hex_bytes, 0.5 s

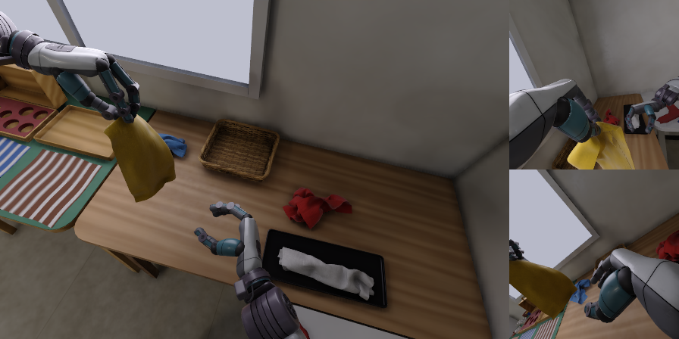R -70 576 247, -84 30 46, 48 0 88, 45, tips 21 25 153, 30 90 155, 6 91 155. L -244 372 391, 47 86 -22, -88 42 -23, 0, tips 20 -44 154, 30 -62 155, 6 -64 154. Base. Camera 777, 6 81 58, 100 -7 0

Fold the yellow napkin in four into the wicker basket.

81B7EA81B72A7FB84A9F28008008008008008008008008007F67D17E28B5700603FFF800800800800800800800800800800800800
